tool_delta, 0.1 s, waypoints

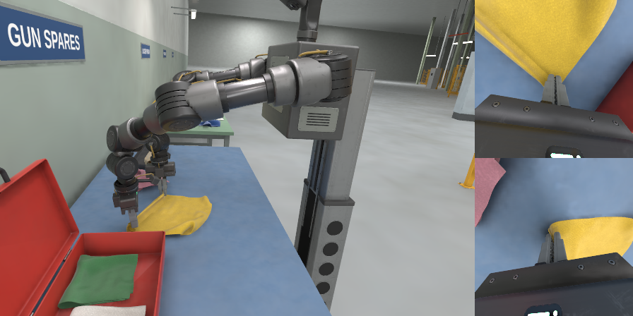R -260 525 1068, 12 99 -7, 99 -11 13, 4. L -293 519 823, 10 99 10, 31 7 -95, 2. Base. Camera 1351, 2 32 95, 100 -7 0

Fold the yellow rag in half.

R500498501500500500496 L496501503500499500498
